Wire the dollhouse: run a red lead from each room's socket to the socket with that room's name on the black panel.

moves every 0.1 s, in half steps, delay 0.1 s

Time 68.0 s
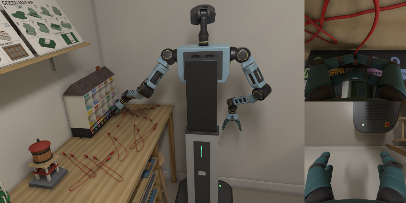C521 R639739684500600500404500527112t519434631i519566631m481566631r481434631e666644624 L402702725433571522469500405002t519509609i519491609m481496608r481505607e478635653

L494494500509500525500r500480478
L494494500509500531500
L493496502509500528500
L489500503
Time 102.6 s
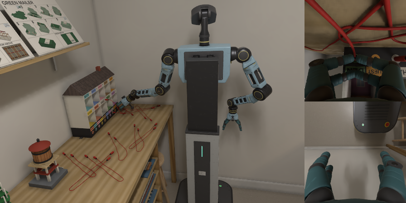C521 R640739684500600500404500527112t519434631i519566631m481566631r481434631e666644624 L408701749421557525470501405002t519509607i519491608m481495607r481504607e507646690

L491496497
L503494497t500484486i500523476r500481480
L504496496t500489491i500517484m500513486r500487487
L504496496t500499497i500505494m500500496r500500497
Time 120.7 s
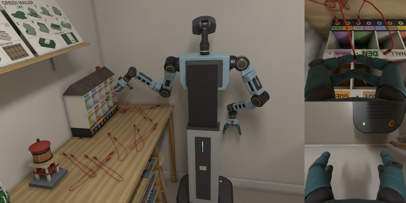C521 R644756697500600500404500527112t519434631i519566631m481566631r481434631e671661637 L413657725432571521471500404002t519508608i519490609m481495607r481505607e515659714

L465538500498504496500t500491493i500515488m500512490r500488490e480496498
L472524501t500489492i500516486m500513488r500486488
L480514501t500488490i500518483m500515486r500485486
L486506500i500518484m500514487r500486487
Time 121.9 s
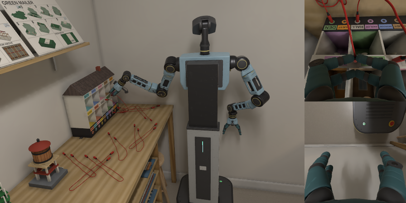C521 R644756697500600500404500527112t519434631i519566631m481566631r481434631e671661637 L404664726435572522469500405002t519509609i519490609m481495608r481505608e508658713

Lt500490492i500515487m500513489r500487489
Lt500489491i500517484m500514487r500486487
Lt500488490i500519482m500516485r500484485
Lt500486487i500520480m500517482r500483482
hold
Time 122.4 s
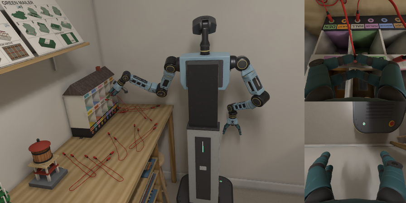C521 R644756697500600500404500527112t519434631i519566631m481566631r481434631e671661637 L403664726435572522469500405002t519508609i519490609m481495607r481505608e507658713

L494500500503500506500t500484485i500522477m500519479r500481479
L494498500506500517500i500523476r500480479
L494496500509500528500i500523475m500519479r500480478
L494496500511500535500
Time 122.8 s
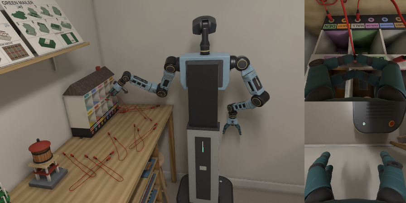C521 R644756697500600500404500527112t519434631i519566631m481566631r481434631e671661637 L403664726433570522469501405002t519508608i519490609m481496607r481505607e508658713

L492496500509500531500
L486500500508500521500
L482502502
L479504502
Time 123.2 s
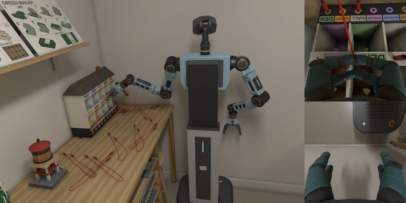C521 R645756697500600500404500527112t519434631i519566631m481566631r481434631e671661637 L403663726422557526469500405002t519508608i519490609m481495607r481504607e515661710

L477504503
L477504503
Le487494507
L477502503
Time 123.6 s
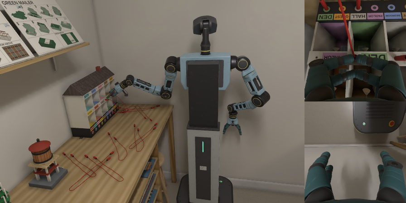C521 R645756697500600500404500527112t519434631i519566631m481566631r481434631e671661637 L402663727421556526469501405002t519508608i519490609m481495607r481504607e514662709

hold
hold
hold
L490498502
L501496499i500523476r500481479
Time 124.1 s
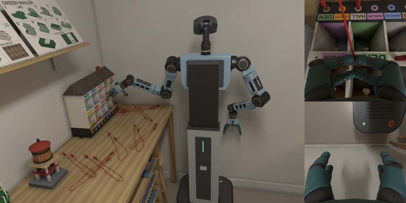C521 R645756697500600500404500527112t519434631i519566631m481566631r481434631e671661637 L402663727422556526469501405002t519508608i519490608m481495607r481504607e514661710

L503496497t500489490i500518483m500513486r500487486
L503496497t500500498i500505495m500500497r500500497
Lt500508501i500494500m500489502r500511502
Lt500509501i500492500m500488502r500512502
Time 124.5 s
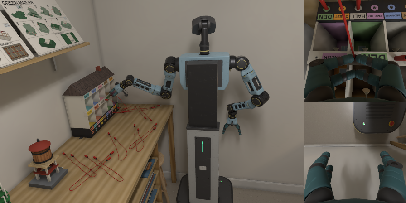C521 R644756697500600500404500527112t519434631i519566631m481566631r481434631e670661638 L402663727421556526469501405002t519508608i519490609m481495607r481505607e516662710

Lt500510502i500491502
Lt500504501
Li500498500
L503498497t500499500
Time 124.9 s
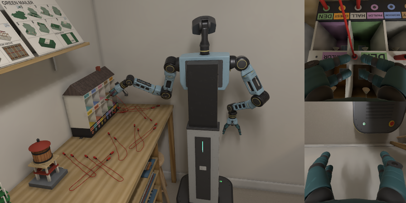C521 R644756697500600500404500527112t519434631i519566631m481566631r481434631e671661638 L402662726421555526469501405019t519518609i519483609m481484609r481516609e516662710

L513492495498498496500i500501500
L524486492498498493500
L538478486497496492500
L550472482497496489500
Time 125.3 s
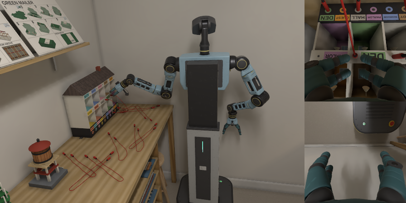C521 R644756697500600500404500527112t519434631i519566631m481566631r481434631e671661637 L404661726422558525470501405018t519517609i519483609m481483609r481517609e516661711

L557468480497494489500e520496516
L556466481495494487500e519494518
L541476486e513494515
L522486491498498493500
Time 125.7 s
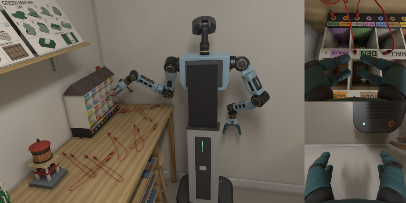C521 R644756697500600500404500527112t519434631i519566631m481566631r481434631e671661637 L413657723425563522473500404018t519517609i519483609m481483609r481517609e520661712

L507496496500500497500
hold
L500498497
hold
B497500500
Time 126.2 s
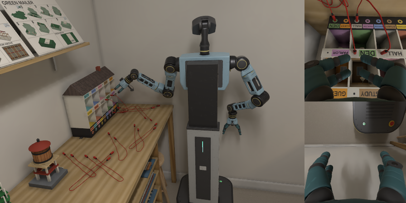C521 R644756697500600500404500527112t519434631i519566631m481566631r481434631e671661637 L415656723426564521473500404018t519517609i519483609m481483609r481517609e520660714

B488500500
B474500500
B460500500
L497498486 B448500501
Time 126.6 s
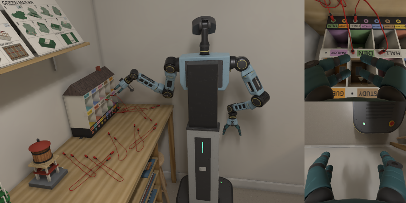C521 R643756694500600499404500527112t519434631i519566631m481566631r481434631e669661633 L414656720426564521473500404018t519517609i519483609m481483609r481517609e519660709

B440500501
B435499501
B434499500
B436500500
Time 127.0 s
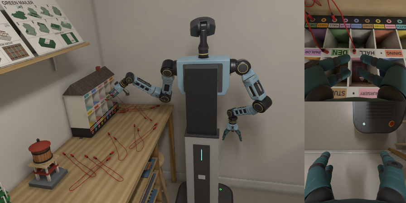C521 R636756670500600500404500527112t519434631i519566631m481566631r481434631e663661611 L407656695426564521473501404018t519517609i519483609m481483609r481517609e512661687

B442500500
B450500500
B461500501
B474500500
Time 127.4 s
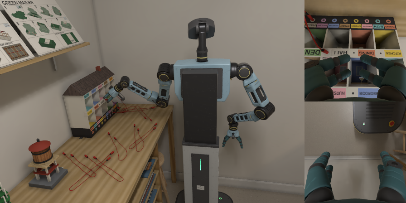C521 R630756647500600500404500527112t519434631i519566631m481566631r481434631e657661588 L400656671426564521473501404018t519517609i519483609m481483609r481517609e506660663

B488500500
hold
hold
hold
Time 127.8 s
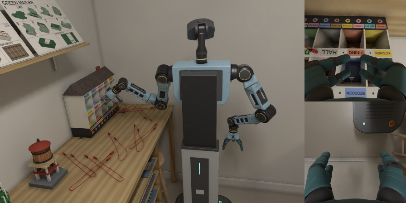C521 R628756640500600500404500527112t519434631i519566631m481566631r481434631e655661581 L399656665426564521473501404018t519517609i519483609m481483609r481517609e504660657

hold
hold
hold
hold
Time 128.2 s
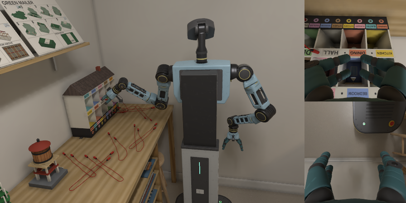C521 R628756641500600500404500527112t519434631i519566631m481566631r481434631e655661581 L399656665426564521473500404018t519517609i519483609m481483609r481517609e504661657

hold
hold
hold
hold
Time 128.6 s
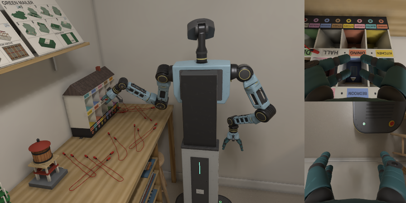C521 R628756641500600500404500527112t519434631i519566631m481566631r481434631e655661581 L399656666426564521473500404018t519517609i519483609m481483609r481517609e504660657

L507484504500508500500t500502500i500497500m500497500r500503500
L516470515500518500500
L529452530500532500500t500502500m500498500r500502500
L538444541499542499500i500499500
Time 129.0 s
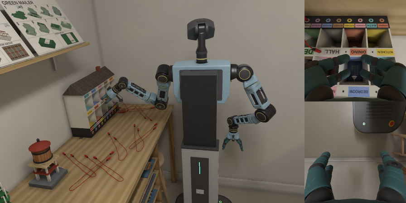C521 R628756641500600500404500527112t519434631i519566631m481566631r481434631e655661581 L400654667427564523470500405021t519518609i519481609m481481609r481519609e504660657

L548442551500548497500
L554444559500550497500
L561454566500552497500e485490513
L566460570500552500500e492490514
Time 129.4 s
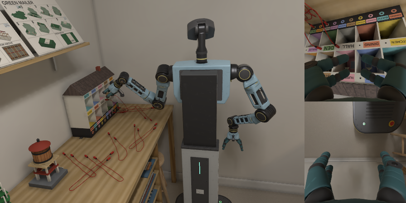C521 R628756641500600500404500527112t519434631i519566631m481566631r481434631e655661581 L407645675435565540448500415023t519519609i519480609m481481609r481519609e499660657

L571470573500552500500e499490516
L574476576499552499500
L577486578500552497500
L580494581500552497500
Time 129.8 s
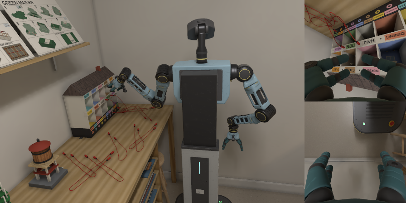C521 R628756641500600500404500527112t519434631i519566631m481566631r481434631e655661581 L418640688449566556426499433023t519519609i519480609m481481609r481519609e499658659

L583502584500552497500
L586510584499552499500e529498508
L587518585499552499500
L589526587500550500500
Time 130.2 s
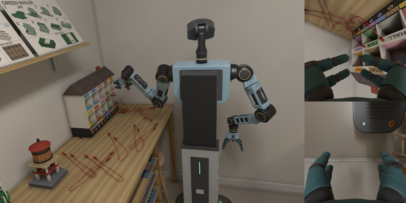C521 R628756641500600500404500527112t519434631i519566631m481566631r481434631e655661581 L432639702468567567410500457023t519519609i519480609m481481609r481519609e502658660

L590534585501550499500
L589542584500550497500e532504498
L587548582499552499500e530504498
L586556581499552499500e527502498
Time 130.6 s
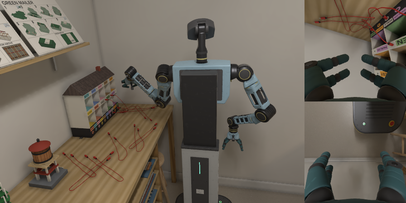C521 R628756641500600500404500527112t519434631i519566631m481566631r481434631e655661581 L447645716488567573401500484023t519519609i519480609m481481609r481519609e507659660

L584564580500552500500e522504494
L583572575500550500500e518504492
L580580573500550500500e510506490
L580586570500550500500e488512481
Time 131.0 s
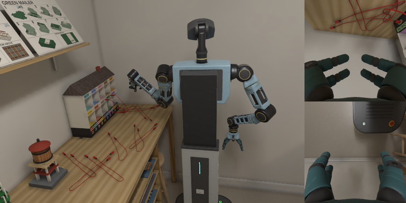C521 R628756641500600500404500527112t519434631i519566631m481566631r481434631e655661581 L461655730510568573401500513023t519519609i519480609m481481609r481519609e511660659

L575596566500550500500e474512478
L570602560499550499500e457512476
L562610553499550499500
L558614546500548500500
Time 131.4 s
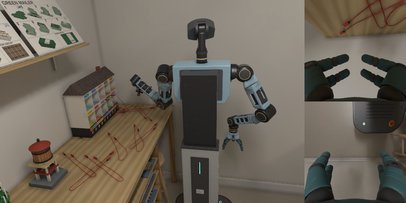C521 R628756641500600500404500527112t519434631i519566631m481566631r481434631e655661581 L474670742530569566409500541023t519519609i519480609m481481609r481519609e508661656

L549610538500544500500e456494503
L539598529500538500500e456490506
L526578519499528501500e462490508
L517556511501520501500e469490507
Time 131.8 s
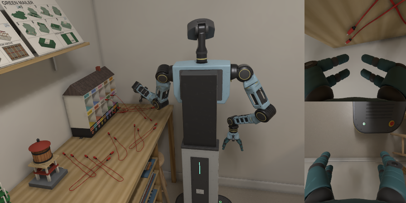C521 R628756641500600500404500527112t519434631i519566631m481566631r481434631e655661581 L483688749546569556423500564023t519519609i519480609m481481609r481519609e501661656

L510532504501512501500e480494503
L506516500
hold
hold
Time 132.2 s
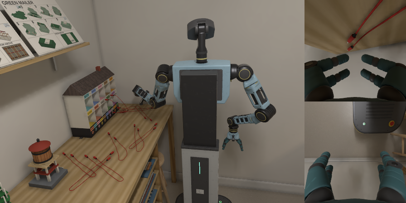C521 R628756641500600500404500527112t519434631i519566631m481566631r481434631e655661581 L485695750551569551429500571023t519519609i519480609m481481609r481519609e497659657

hold
L503526497
L503552497
L503566497e481500493
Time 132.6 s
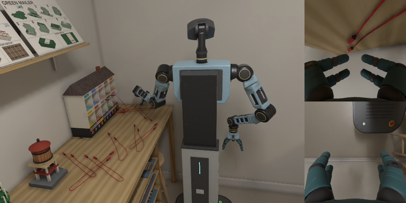C521 R628756641500600500404500527112t519434631i519566631m481566631r481434631e655661581 L486697750551569551429500571023t519519609i519480609m481481609r481519609e497659657

L501558496
L501542496499500501500
L500528494
hold
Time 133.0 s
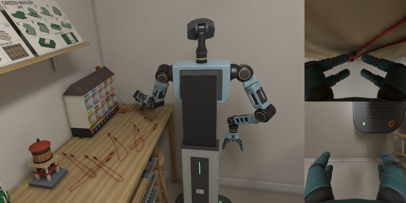C521 R628756641500600500404500527112t519434631i519566631m481566631r481434631e655661581 L486707750551570551430500571023t519519609i519480609m481481609r481519609e494659655

L501504499500500500500
hold
Lt500495500i500505500m500505500r500495500
hold
Lt500495500m500505500r500495500
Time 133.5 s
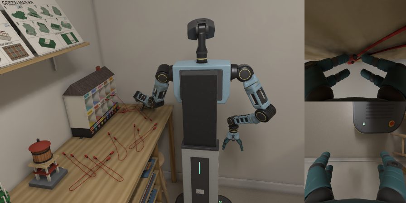C521 R628756640500600500404500527112t519434631i519566631m481566631r481434631e655661581 L486708750551570550430500571021t519519609i519481609m481481609r481519609e494659656

Lt500495500i500505500m500505500r500495500
Lt500495500i500505500m500505500r500495500
Lt500495500m500505500r500495500
Lt500495500i500505500m500505500r500495500
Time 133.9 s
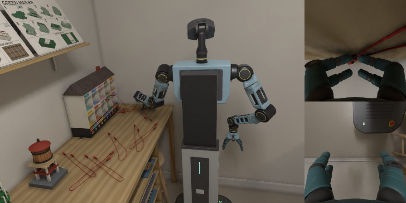C521 R628756641500600500404500527112t519434631i519566631m481566631r481434631e655661581 L486708750551570550429500571009t519512609i519487609m481487609r481513609e494659656

Lt500501500i500499500m500505500r500495500
Lm500505500r500495500
Lt500500501i500500501m500501500r500499500
L500500497t500496499i500504498m500502497r500497497
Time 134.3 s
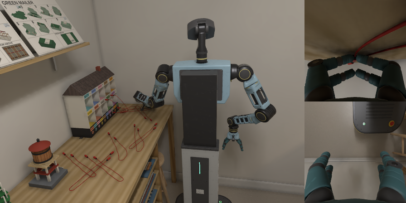C521 R628756641500600500404500527112t519434631i519566631m481566631r481434631e655661581 L486708750551570550430500571005t519510608i519489608m481493609r481507609e494659656

Lt500494497i500508495m500505494r500494494
Lt500493496i500510494m500508493r500492493
L500492497
L500482497
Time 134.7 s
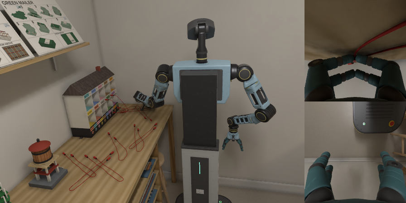C521 R628756641500600500404500527112t519434631i519566631m481566631r481434631e655661581 L486708750551570550430500571002t519508608i519490608m481494607r481506607e494659656

L500468500t500495497i500508495m500505497r500495497
L500458500t500497498i500505497m500502499r500498499
L501450499t500498498
L501452499m500502499r500498499
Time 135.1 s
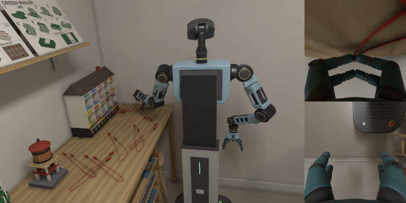C521 R628756641500600500404500527112t519434631i519566631m481566631r481434631e655661581 L486704750551570550429500571002t519508609i519490609m481494607r481506607e494659655

L501464499
Li500504497
hold
hold
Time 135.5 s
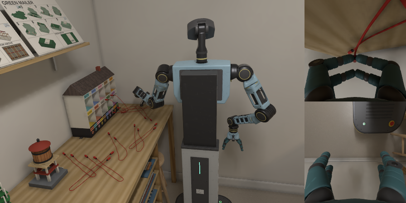C521 R628756641500600500404500527112t519434631i519566631m481566631r481434631e655661581 L486698750551570550429500571002t519508609i519490609m481494608r481506608e494659655

L500498497
hold
L497488497500496500500t500496497i500507495m500505496r500495496
L493468499500488500500t500494496i500510493m500508494r500492494
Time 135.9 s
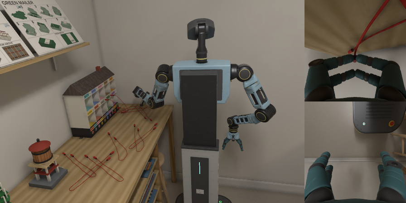C521 R628756641500600500404500527112t519434631i519566631m481566631r481434631e655661581 L486698750551570550429500571002t519508609i519490609m481494608r481506608e494659655

L484440499500476500500i500510492r500492493
L477414501500464500500t500493495r500492494e521512489
L469396501500456500500i500511492e524510492
L463388501501452499500t500492494i500513490m500510492r500490492e523506499
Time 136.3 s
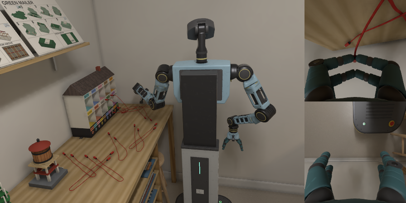C521 R628756641500600500404500527112t519434631i519566631m481566631r481434631e655661581 L483688751543570557420500560002t519508609i519490609m481494607r481505607e495661653

L459390500501450499500t500490493i500515488m500512491r500489490e517500505
L458394498501450499500t500489491i500516485m500513488r500487488e513496512
L453398497500450500500t500488490i500518483m500515486r500485486e509492517
L452400499500450500500t500487489i500520481m500516485r500484484e505488524
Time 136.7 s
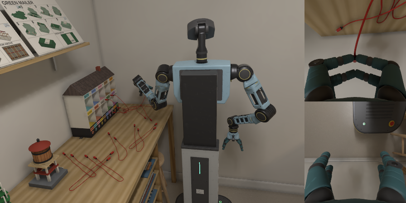C521 R628756641500600500404500527112t519434631i519566631m481566631r481434631e655661581 L476670751526570567406500535002t519508609i519490609m481495607r481505607e499661654

L449406496500450500500t500486488i500520479m500516484r500483483e501484528
L449410496500450500500e499482530
L447416494500450500500e498480531
L445422495501450501500e494478533
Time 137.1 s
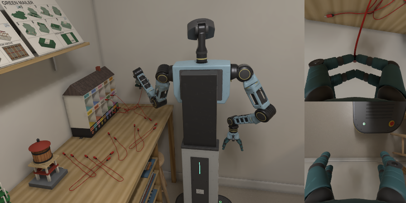C521 R628756641500600500404500527112t519434631i519566631m481566631r481434631e655661581 L467655751505570571400501507002t519508609i519490609m481495607r481505607e499659658

L443430493501450501500e494478533
L442434495501450501500t500489491i500518484m500513488r500486488
L443440493500450500500i500517484
L442448492500450500500r500487488
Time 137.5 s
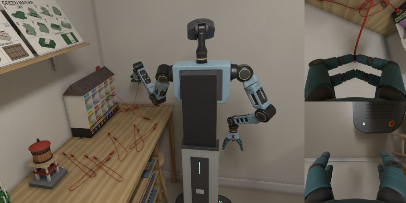C521 R628756641500600500404500527112t519434631i519566631m481566631r481434631e655661581 L457643750485570570402500479002t519508609i519490609m481495607r481505607e498655663

L442458492500450500500t500492494i500513489m500509493r500490492
L440464490501450501500t500494496i500511491m500507495r500493494
L442472492501450501500t500492494i500513489m500509493r500491492
L443480490499450501500t500493496i500511491m500507494r500493494
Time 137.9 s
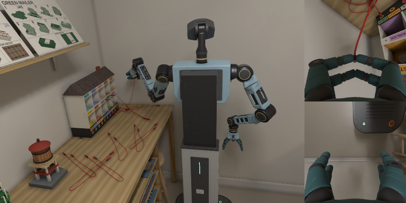C521 R628756641500600500404500527112t519434631i519566631m481566631r481434631e655661581 L446636749466570563412501452002t519508609i519490609m481495607r481505608e496651668

L443490490499450501500t500493495i500512490m500508493r500491493
L446500490499450501500t500491494i500514488m500510492r500489491
L449510490501450501500t500490492i500516486m500512489r500487489
L449518490501450501500t500489491i500517484m500514488r500486487
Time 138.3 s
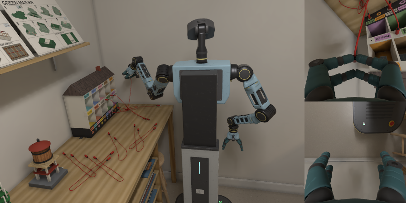C521 R628756641500600500404500527112t519434631i519566631m481566631r481434631e655661581 L436635748449570550430500429002t519508609i519490609m481495607r481505607e494648671

L449530490501450501500t500488489i500519481m500515485r500485485
L452540490500452500500t500486488i500520479m500517483r500483483
L456548491500454500500
L463552493500458500500i500521479
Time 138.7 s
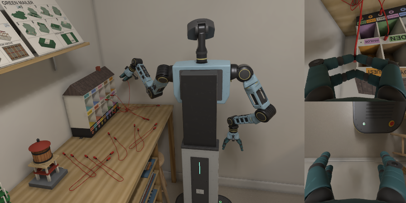C521 R628756641500600500404500527112t519434631i519566631m481566631r481434631e655661581 L427641746437570534453500412002t519508609i519490609m481495607r481505607e493646672

L471546492500464500500
L481538493500474500500
L489524495501484501500
Lt500488491i500518483m500514488r500486487
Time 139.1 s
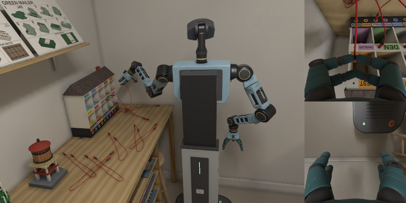C521 R628756641500600500404500527112t519434631i519566631m481566631r481434631e655661581 L422648745432570521471500404002t519508609i519490609m481495607r481505607e493644673

Lt500491493i500515487m500510492r500489491
L500500497500498500500t500493495i500511491m500507495r500492494
hold
hold
